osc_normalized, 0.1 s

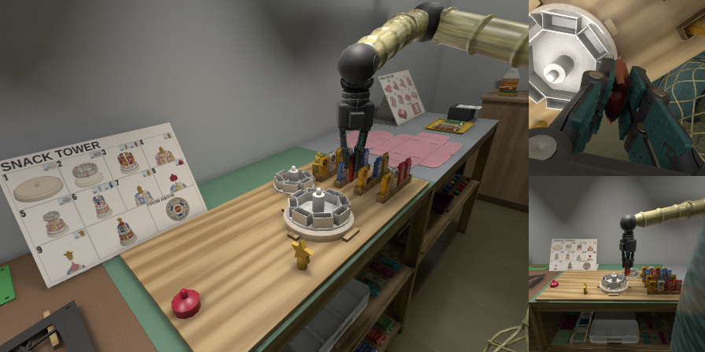R 627 -230 965, -2 -1 -100, -100 -1 2, 15. Base. Camera 734 480 1246, 16 -89 -42, -99 -15 -5

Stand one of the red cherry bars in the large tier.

[0.024, 0.051, -0.046, -0.005, -0.002, 0.046, 0.85, 0.000, 0.000, 0.000]
